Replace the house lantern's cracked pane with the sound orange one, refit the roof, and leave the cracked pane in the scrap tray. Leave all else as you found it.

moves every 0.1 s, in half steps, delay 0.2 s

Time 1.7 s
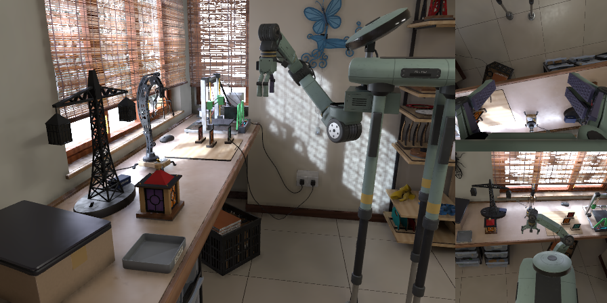C517 R539552622500600500461499408120e585535686

hold
hold
B502501500
B509503500
B521507500
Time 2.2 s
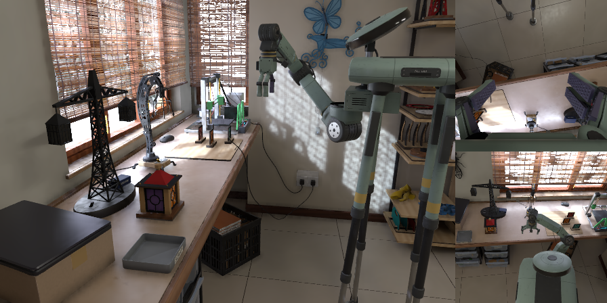C517 R539552622500600500461499408120e585535686

B533512500
B543516500
B552519500
B558521499
B562522499
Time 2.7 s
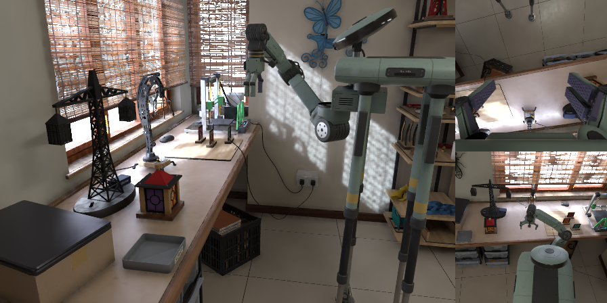C517 R523552623499600500461499408120e572535687

B565524499
B564523500
B560522500
B555520500
B550518500
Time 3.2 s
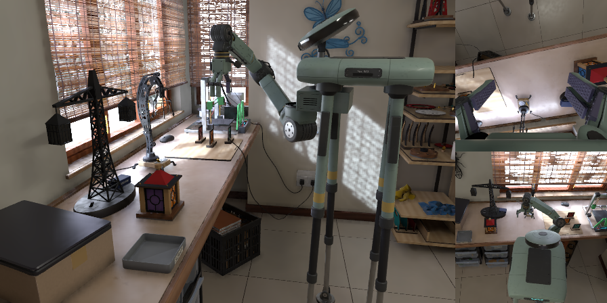C517 R488552625500600500460500408120e539535689

B540514500
B529510500
B518506499
hold
hold
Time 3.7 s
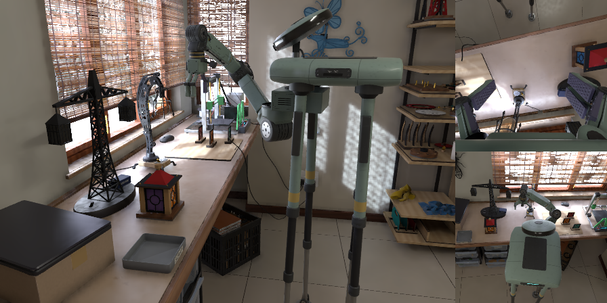C517 R466552627500600500460500408120e514535691

hold
hold
hold
hold
hold
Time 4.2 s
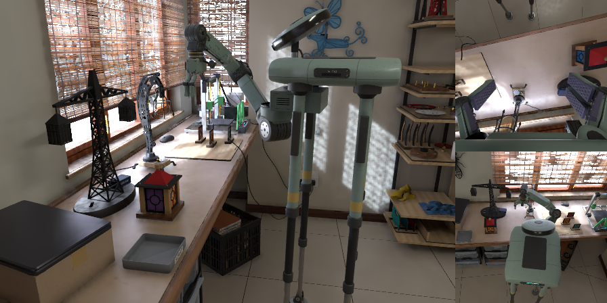C517 R465552627500600500460500408120e512535691

R492510479500510500460e484500491
R483522459500522500460e468502482
R474534434500534500460e451504469
R468540417500542500460e440504457
R465544409500546500460e434504448
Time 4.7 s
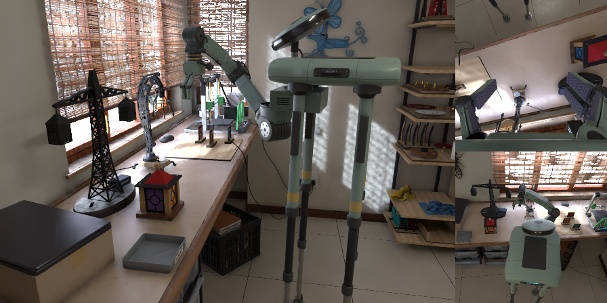C517 R463555622500600500451500413114e509535689

R464546405500548500460e435506444
R462548404498550500462e436508440
R464546405498548502500e436516438
R462546406498548502500e423534432
R462546406498548502500e426540430
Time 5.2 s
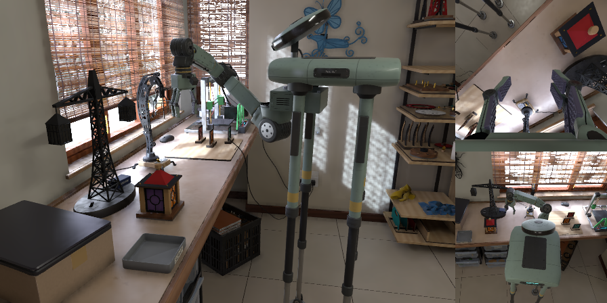C517 R454567598501600500420501440070e493536676

R462550404498550500500e429544423
R464548405498548500500e447530421
R464548405498548502500e463512420
R464546403498550502500e468510417
R464544405498548502500e464530416
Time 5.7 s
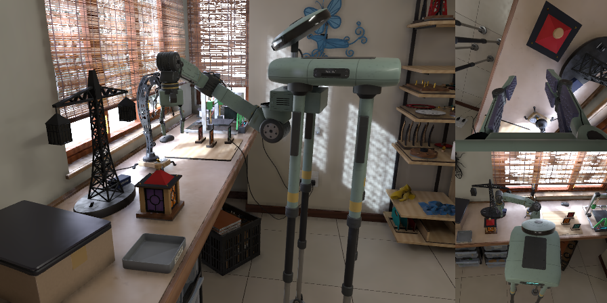C517 R445579574501600500402501479055e475545657

R466544413498544500500e467534419
R471536430498536500500e480522435
R480524451498526502500e491510455
R488512474498514502500
hold
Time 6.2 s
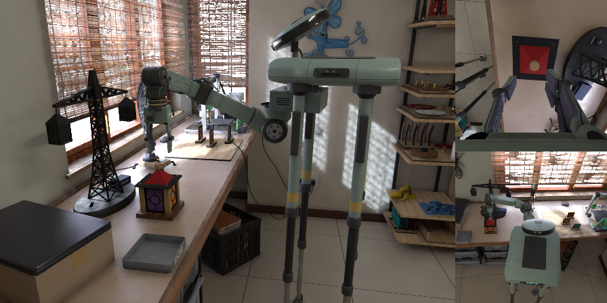C517 R437589553501600500401501516055e468550636

R498500500
hold
R500504500500500500487
R498518498
R496534499
